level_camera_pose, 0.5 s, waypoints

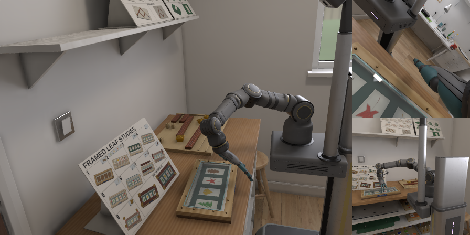R 160 630 973, -20 98 8, 91 22 -34, 24, tips 47 87 62, 22 120 82, 3 128 85. Base. Camera 702, -3 36 93, 100 7 0
R540657493480598508591522466024t500500500i500500500m500500500 B500500500

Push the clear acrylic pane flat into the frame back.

R528652508484596524559529425024i500502498
